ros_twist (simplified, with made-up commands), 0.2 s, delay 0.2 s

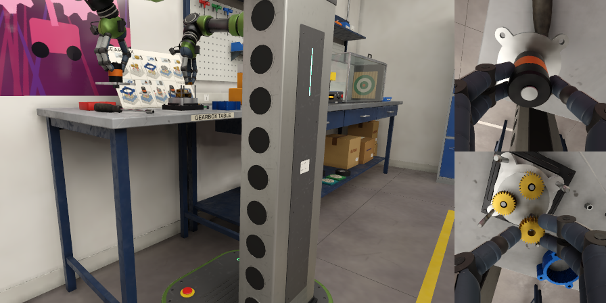R 409 -99 969, 1 2 -100, 48 -88 -1, 17, tips 0 -18 145, 12 17 147, -12 16 147. L 375 225 996, 0 0 -100, 28 -96 0, 33, tips 0 26 145, 12 -23 146, -12 -24 146. Base. Camera -521 670 918, 67 -72 -20, -73 -68 1

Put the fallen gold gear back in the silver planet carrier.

right_twist: {linear: {x: 0.000, y: -0.002, z: -0.025}, angular: {x: 0.00, y: 0.00, z: 0.00}}
right_gripper: {position: 0.003}
right_thumb: {thumb_x: 0.000, thumb_y: 0.000, thumb_z: 0.000}
right_index: {index_x: 0.000, index_y: 0.000, index_z: 0.000}
right_middle: {middle_x: 0.000, middle_y: 0.000, middle_z: 0.000}
left_twist: {linear: {x: 0.000, y: 0.000, z: 0.000}, angular: {x: 0.00, y: 0.00, z: 0.00}}
left_gripper: {position: 0.018}
left_thumb: {thumb_x: 0.000, thumb_y: 0.000, thumb_z: 0.000}
left_index: {index_x: 0.000, index_y: 0.000, index_z: 0.000}
left_middle: {middle_x: 0.000, middle_y: 0.000, middle_z: 0.000}
cmd_vel: {linear: {x: 0.000, y: 0.000}, angular: {z: 0.00}}
